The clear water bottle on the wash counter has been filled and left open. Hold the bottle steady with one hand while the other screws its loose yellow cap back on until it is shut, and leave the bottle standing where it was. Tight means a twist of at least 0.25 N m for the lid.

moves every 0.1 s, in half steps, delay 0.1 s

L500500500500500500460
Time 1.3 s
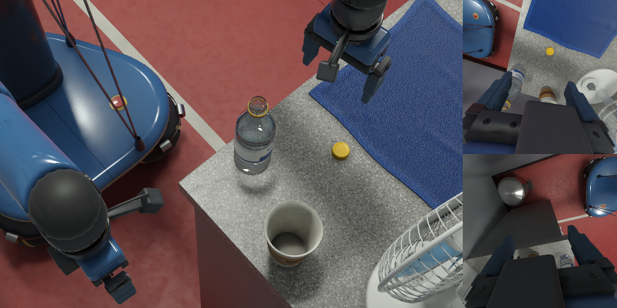C567 R464756312505600499441504580094e413725370 L547754384500600497579498439094e496723442

R504502509497488495500 L500506500499508498460
R509506523495472488500 L500514498495520495460
R516512537490454483500 L500524498492534490500
R523516549485440478500 L502534499491544485468
R526518556481434475500 L502538499492548484500
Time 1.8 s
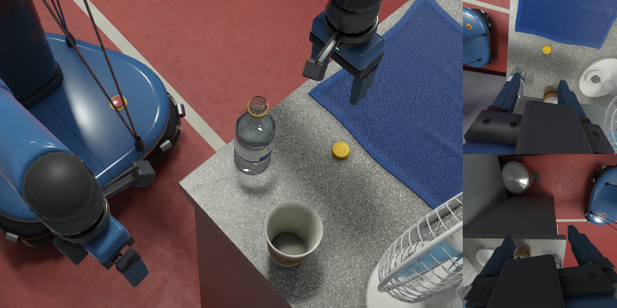C567 R467759318516599496422515561094e410731374 L547759383505600493565491425058e495726443

R526518556478434474500 L503538497492548484500
R526518556476436473500 L503536495492548482500
R527520558473436475500 L503536497493548480500
R528520560469436474500 L503538497495548478500
R527518560466440471500 L505538497497548479500
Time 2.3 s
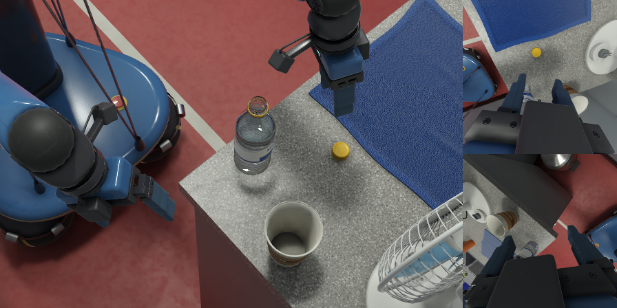C567 R475764334543590492410543498094e401745389 L548770382516597480522477405048e488736450

R526518562464442471500 L503538497497548477500
R528518564460444472500 L503538497498546475500
R529518565456446471500 L503536497498546475500
R529518567454450470500 L503534497500546473500
R529518569449454471500 L503536497503544472500
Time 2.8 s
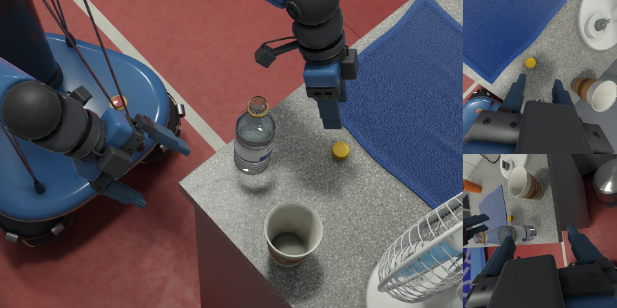C567 R483769352571570492442551436094e388755405 L549780381527591469472476407048e482743457

R528518571446458470500 L503538497503544472500
R530518571442462469500 L503538497503542470500
R529518573440468469500 L503536497504542468500
R524516563447476475500 L503530497505536472500
R517512549457484481500 L502522499503526480500
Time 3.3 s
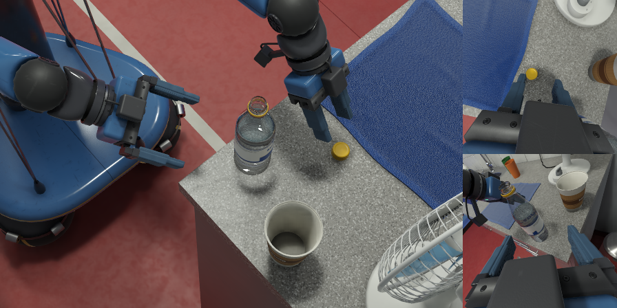C567 R491774371590543490482515403094e374760420 L550791380537583459432493427048e476749463

R511508530474492488500 L500514498501516488500
L500506500501506494500
R502500500498500500500 L500500500
hold
hold
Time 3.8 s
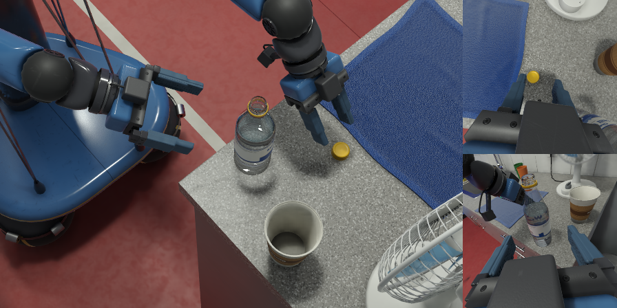C567 R494776376593534488487500401094e369760423 L550793380539581456425500434048e474750465

R514508501 L506510499
R537522501500498500496 L515526497
R560530498 L520538495
R577536496500500500500 L523546491
R580536493 L521544491
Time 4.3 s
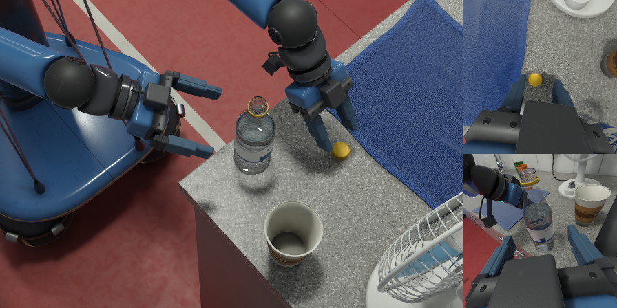C567 R503781376593534489488500401094e376759420 L553800379539581456425500434048e476749464

R576532492500500500496 L516536494500500500496
R563524495 L509526496
R544516496500500500496 L505518497
R526508496 L503512497
R515504499500500500496 L502506499500500500496
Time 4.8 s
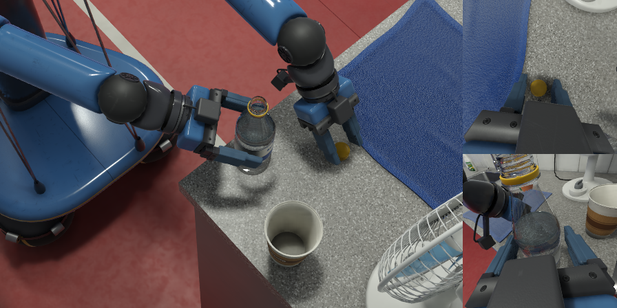C567 R521788374593534489488500401082e393755413 L557808377539581456425500434044e480746461

R508502500 L500504500
R504502499500500500496 L500502498500500500496
L500502498
R500500500500500500496 L500500500500500500496
hold
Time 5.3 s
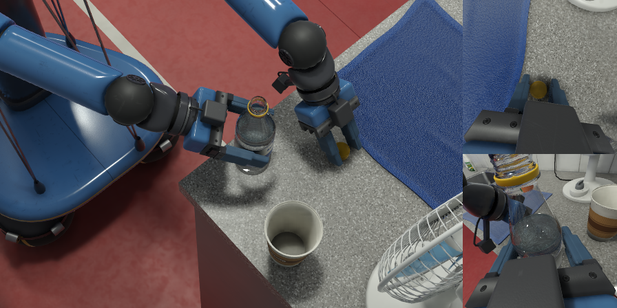C567 R523789374593534489488500401070e396754412 L558809377539581456425500434032e481745460

R500500502500500500496 L500500502500500500496
hold
R500500500500500500496
L498494500500500500490
R500500500500500502496 L498468500500500500490
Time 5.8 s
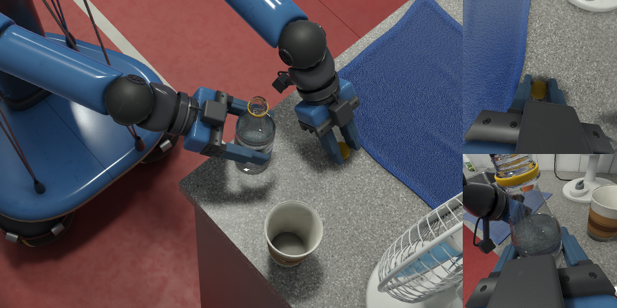C567 R523789374593534489488500401066e396754412 L557809377539581456425500434031e481745460

L498438500500500500490
R498498500500500500496 L496414499500498500500
R498498500500500500505 L492396498500494500500
L488390499499484498500
L482392500499474494500
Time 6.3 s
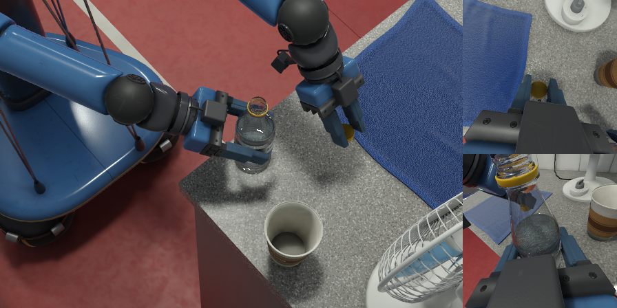C567 R523789374593535489488500401064e396754412 L556788377541581457428500431030e479747461

R500498500500500498505 L476400498498462493500
L471410499498454491500
L467424500498452489500
L463436499496450491500
L459448498496450491500
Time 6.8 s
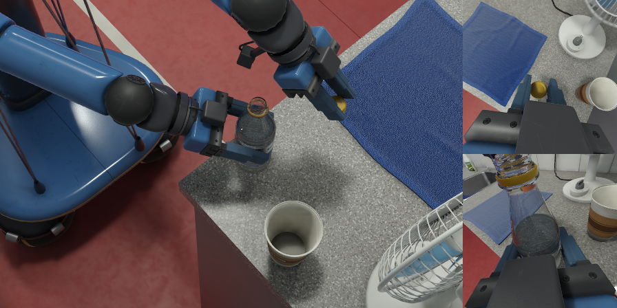C567 R523789374593534489488500401063e396754412 L548763377560576476460503408030e474746456

L453456499498450491500
L445464499498450491500
L437472497498452489500
L421478495498454489500
L411486495498456493500
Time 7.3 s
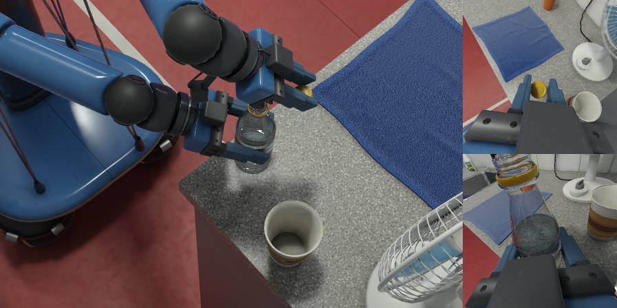C567 R523789374593534489488500401063e396754412 L533753376572569506506502400030e467741445

L423494496499468496500
L444500494500482498500
L472502497
hold
hold
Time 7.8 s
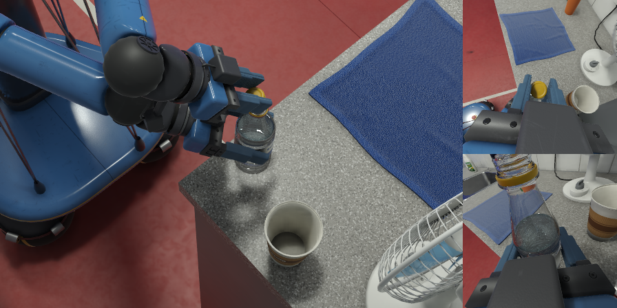C567 R523789374593534489488500401063e396754412 L518752375572567520527500404030e460738438

hold
L500502500
L502512500
L504520501
L507516504498500501500
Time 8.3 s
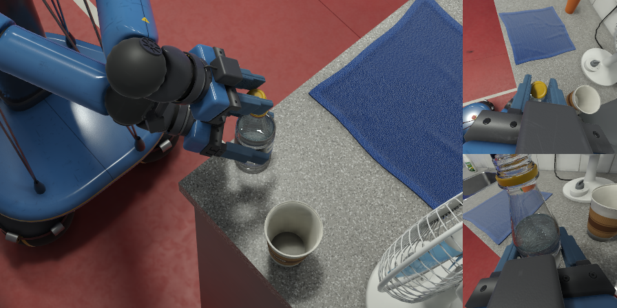C567 R523789374593534489488500401063e396754412 L518754375571567520527501404030e460738438

L509508504497500505500
L507506504495500519500
L504506501492500531500
L502508500492500525500
L498510500497502514500
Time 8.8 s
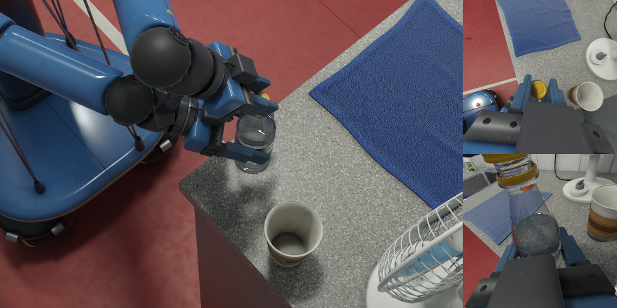C567 R523789374593534489488500401063e396754412 L520757376560579516527500404030e463737438

L498508500499516506500
L499504498500532502500
L499504496500546500500
L499504496500558500500
L499504496500562500500
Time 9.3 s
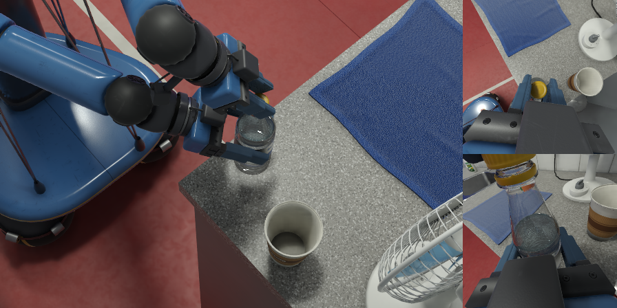C567 R523789374593534489488500401063e396754412 L520758375559581499499500400030e464741444

L499504496500562500500
L499504494502562500500
L497504495502562500500
L495504495500562500500
L495504497500562500500
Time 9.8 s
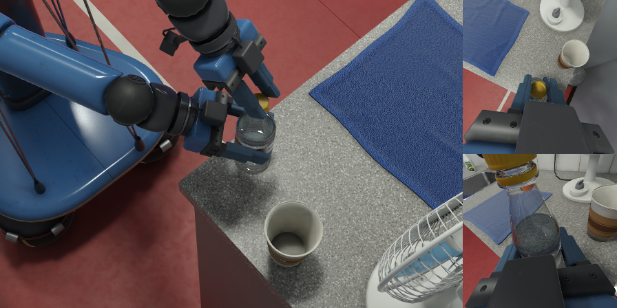C567 R523789374593534489488500401063e396754412 L519758373549581466444500417030e464749456

L495504497502562500500
L495504497502562500500
L495504497502564500500
L494504499500564500500
L494504501500562500500
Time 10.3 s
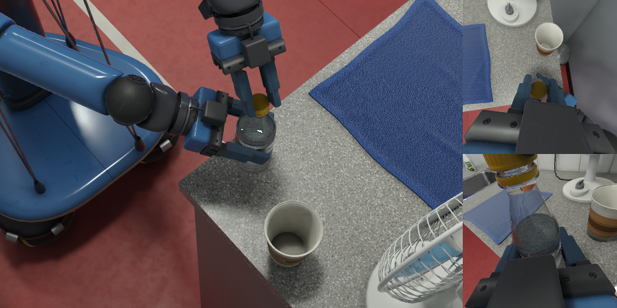C567 R523789374593534489488500401063e396754412 L518758372522581445407500463030e468751462

L492504500502562500500
L492504500502562500500
R498498500 L494504501500562500500
L493504502500562500500
L493504502502562500500
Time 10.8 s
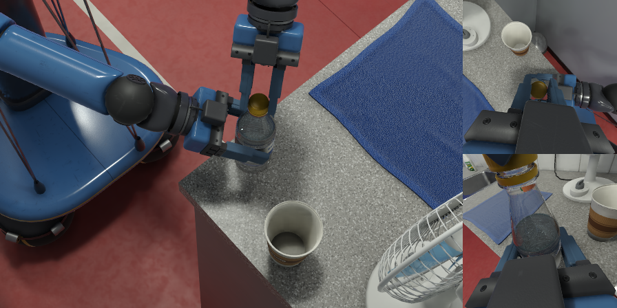C567 R523789374593534489488500401062e396754412 L516758372487580442402500522030e477748461

L493504502502562500500
L495504505500558500500
L495504505500548500500
L497504503502538500500
L498504501502520500500
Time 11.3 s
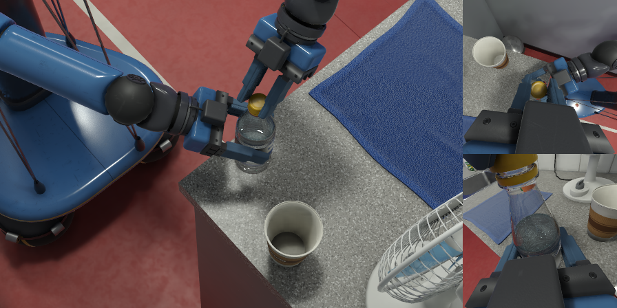C567 R523789374593534489488500401062e396754412 L515758373460580456426500568030e487739454

L500502502500506500500
hold
hold
L500504502502500499514
hold
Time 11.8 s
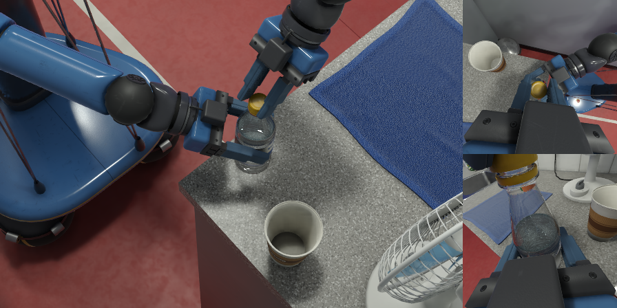C567 R523789374593534489488500401063e396754412 L515758373457580459431500572030e488737452

hold
L500500500500498500500
L500498500500496500500
L500498498500478500500
L503498497500456500500
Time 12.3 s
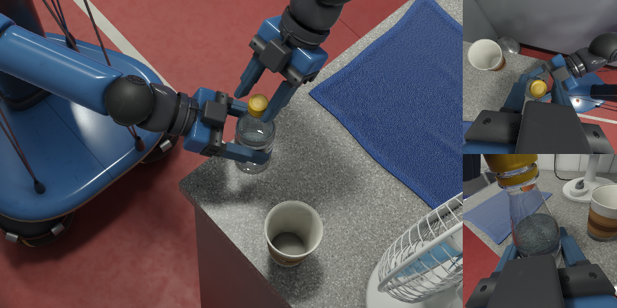C567 R523789374593534489488500401062e396754412 L515758373459581458428500570044e488737452

L503500497500436500500
L505498497500422500500
L506498499500416500500
L508498500500416500500
L508500500500416500500
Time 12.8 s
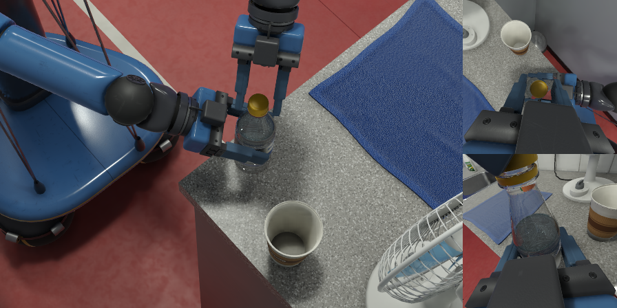C567 R523789374593534489488500401062e396754412 L517758372495581442400500509044e477747461

L508500500500416500500
L506498501500416500500
L507498504500416500500
L506500508500416500500
L506500508500414500500
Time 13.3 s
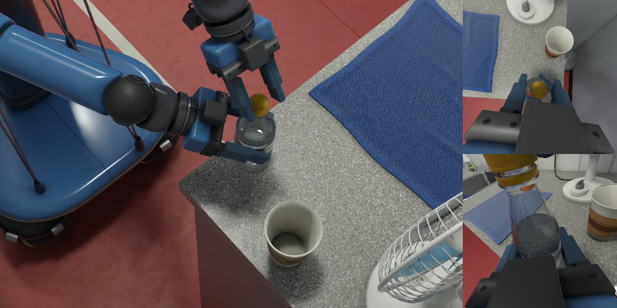C567 R523789374593534489488500401062e396754412 L519758373538581456425500434044e466751461

L504498507500414500500
L502498509500416500500
L502498509500416500500
L502498509500418500500
L498498508500434500500
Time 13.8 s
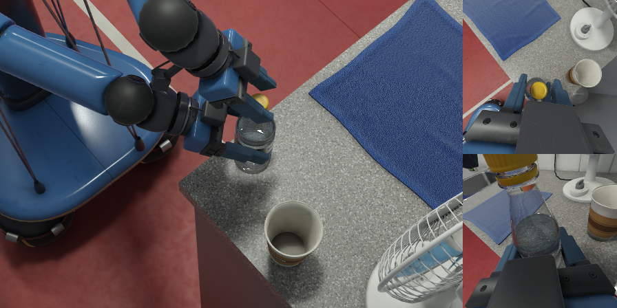C567 R523789374593534489488500401062e396754412 L520758375558581498497500400044e463744447

L498498508500454500460
L499498506500476500460
L500498502500492500460
hold
L500500502500500500462
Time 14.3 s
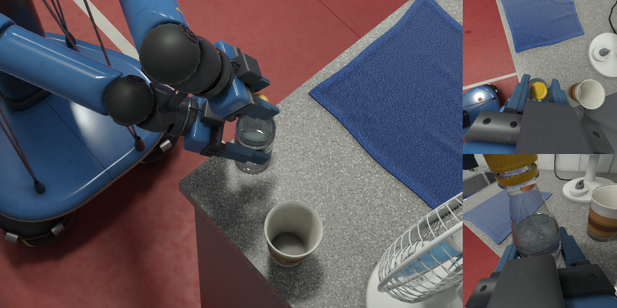C567 R523789374593534489488500401063e396754412 L520758376557581516527500404031e465737439

L498500501
L498500500500504500500
L500500500500516500500
L500500498500530500500
L500500498500544500500
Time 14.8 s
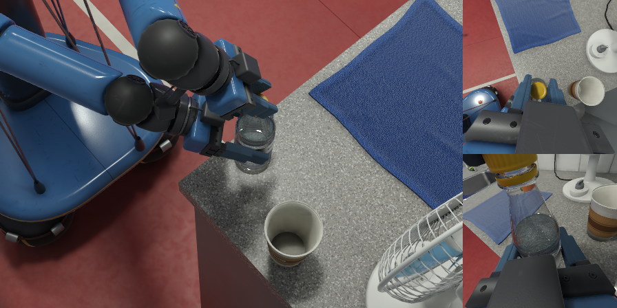C567 R523789374593534489488500401062e396754412 L520758376558581511519500402030e464738440

L499502496500554500500
L499502496500558500500
L499502496500558500500
L499502496500558500500
L497502495502558500500
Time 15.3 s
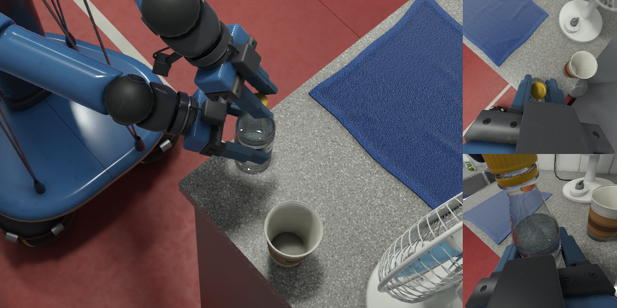C567 R522789374593534488488499401062e396754412 L520758374556581480467500406030e463747451

L497502495502558500500
L497502497500560502500
L495502497500560502500
L495502497502558500500
L494504499502558500500
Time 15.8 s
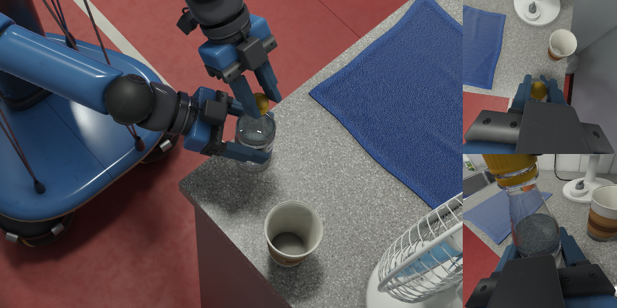C567 R523789374593534488488499401062e396754412 L519758373537580453421500438030e465751461

L494504499502558500500
L494504501502558500500
L494504501501558502500
L494504501501558502500
R500500500502500500500 L493504502502558500500
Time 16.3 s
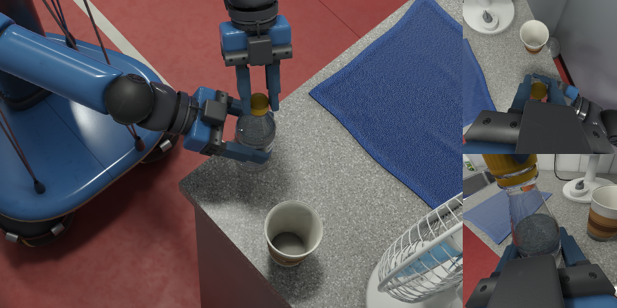C567 R523789374593534488488499401062e396754412 L517758372507580441401500489030e471750463

L493504502502560500500
L493504502502560500500
L495504503502550500500
R500500500 L497504503502538500500
L499504504502522500500
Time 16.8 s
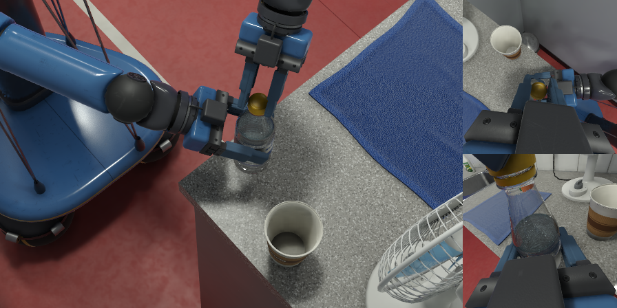C567 R523789374593534488487500401062e396754413 L516758372478580445407501538030e480745459

L500504502502508500500
R500500500500498500505
hold
hold
hold
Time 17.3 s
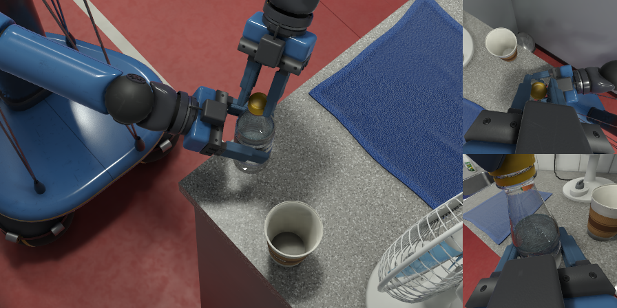C567 R523789374593534488488500401062e396754412 L516758372474580446410501544030e482744458

hold
hold
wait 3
R500500500500500500504
hold
hold
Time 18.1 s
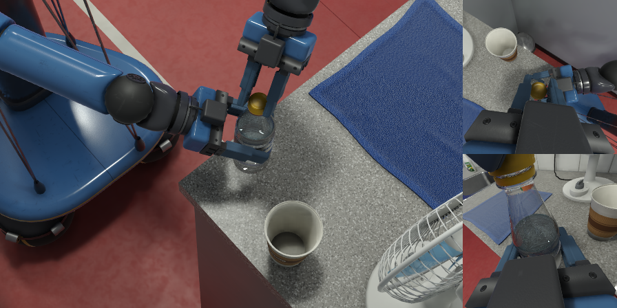C567 R523789374593534488487500401061e396754412 L516758372474580446410501544030e482744458

L500504502502510500500
L500504502502518500500
R500500498 L500504502504520501500
R502500499500498500504 L500504502504520501500
R502498499 L500504502502514500500
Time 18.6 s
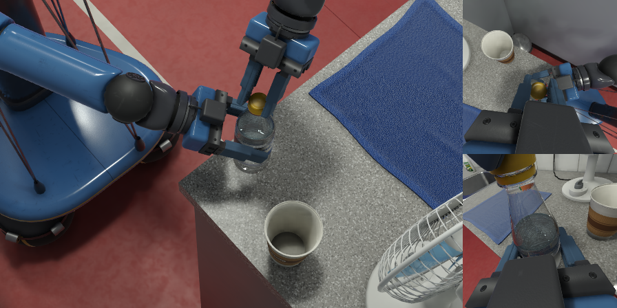C567 R522789374593534487487500401061e395754413 L515758373470580449415501552030e484742456

hold
hold
hold
hold
R500498500502498500533 L500504502504502501526
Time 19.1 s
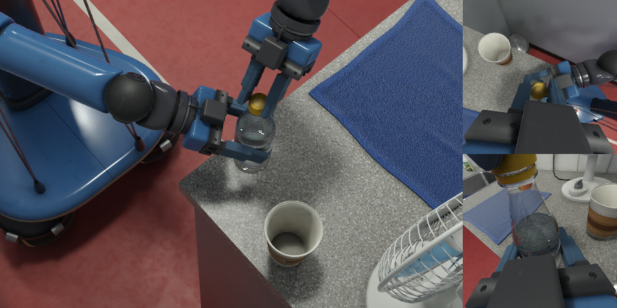C567 R522789374593534487487500401060e395754413 L515758373467580450417501556030e485742456

hold
hold
R502498500
R502500500500498500500
R500500502
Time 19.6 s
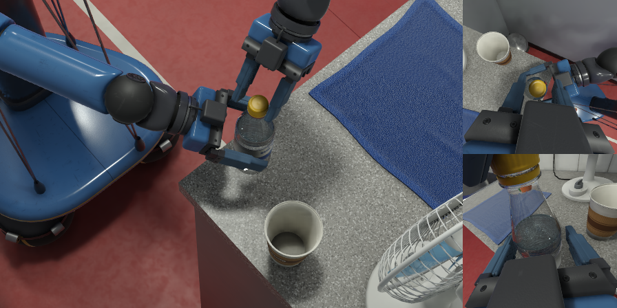C567 R523789374593534488487500401093e396754412 L515759373467581452418500557054e485741456

R491496502 L503494505
R474490504 L505482512
R455482506 L506468524
R438476508 L503458538
R428472509 L494458548
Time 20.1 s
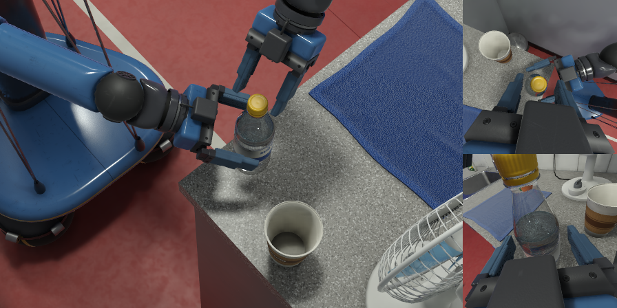C567 R517787375593535488488500401093e390756414 L517755375466581452418500557056e486741456

R425472511 L489470547498500501500
R444478509 L491486527
R475490502
hold
hold
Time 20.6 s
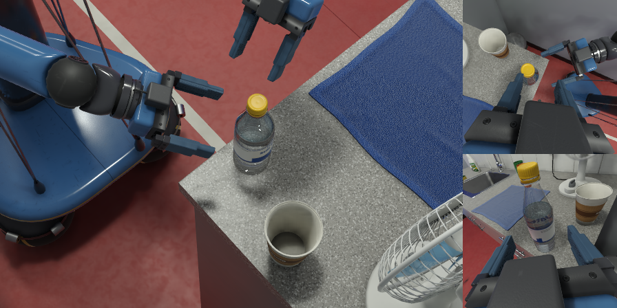C567 R501781377593534488488500401093e376759420 L515748384466580451418501557056e486743460

hold
hold
hold
R497498503 L498496501
R500498502 L498498500
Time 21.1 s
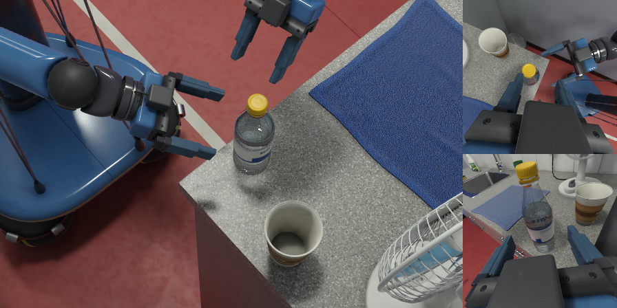C567 R502781377593534488488500401093e376759420 L515749384466580451418500557056e486743460

hold
hold
R500500500 L500500500
hold
hold
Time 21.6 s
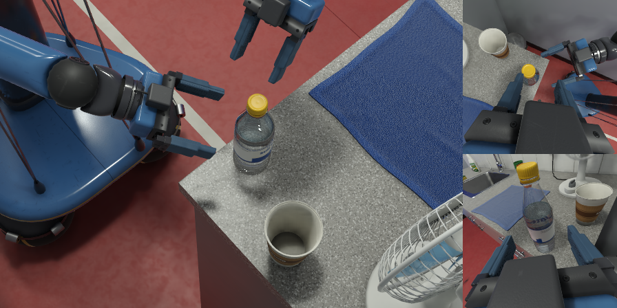C567 R502781377593534488488500401093e376759420 L515748384466580451418500557056e486743460

hold
hold
hold
hold
hold
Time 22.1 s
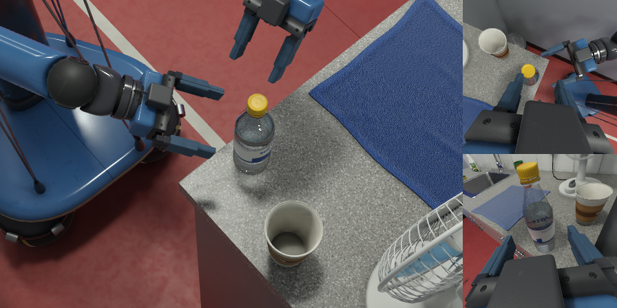C567 R502781377593534488488500401093e376759420 L515748384466580451418500557056e486743460

hold
hold
hold
hold
hold
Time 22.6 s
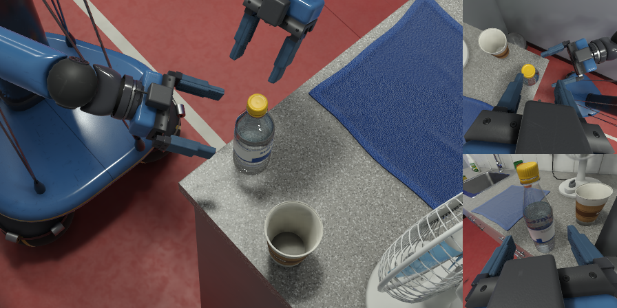C567 R502781377593534488488500401093e376759420 L515748384466580451418500557056e486743460

done
